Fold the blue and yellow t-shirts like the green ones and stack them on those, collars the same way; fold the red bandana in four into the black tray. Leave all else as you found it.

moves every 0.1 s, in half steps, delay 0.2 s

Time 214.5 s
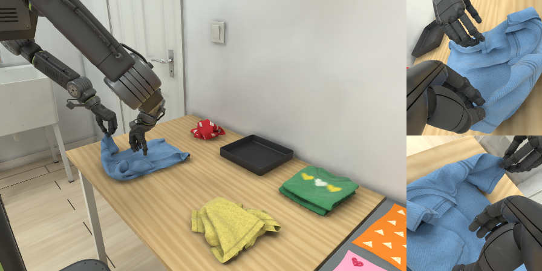C525 R441623481508599493427511568046t513510605i518568605m503568606r490569602l477571592e460541405 L404618509500600500404500527000t513463603i519452605m504455604r490458602l476456592e324532533

R494536506
R496532501
R499530498
R499528498
R499522498
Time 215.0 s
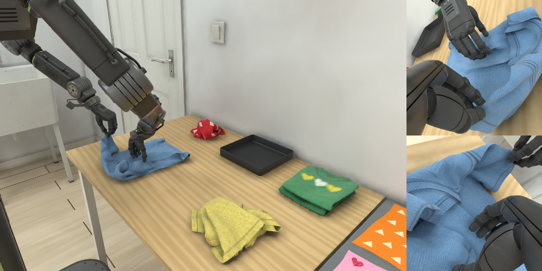C525 R439631483506600495426508567046t513510605i518568605m503568606r490569602l477571592e455544410 L404618509500600500404500527000t513463603i519452605m504455604r490458602l476456592e324532533

hold
hold
hold
hold
hold
hold
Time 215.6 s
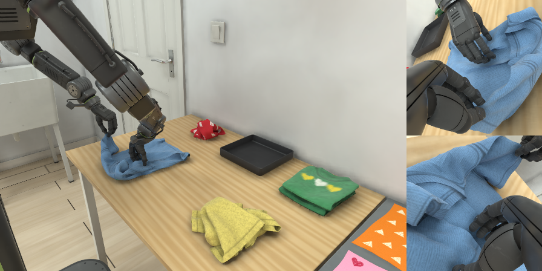C525 R439635483506600495426508567046t513510605i518568605m503568606r490569602l477571592e453545412 L404618509500600500404500527000t513463603i519452605m504455604r490458602l476456592e324532533

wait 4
Rt500502500i500498500m500498500r500498500
R501498496t500505500r500494500l500494500
R503500495t501512498i500494499m500497499l500493500
R505500494t500505500i500496500m500495500r500497500l500497500
Rt500503500i500495500m500495500r500497500l500497500
R503500495t500503500m500498500r500496500l500496500
R503500495t501514497i500493499m500496499r500495500l500494500
R503500495t502522493i500489497m500494498r500495500l500495500
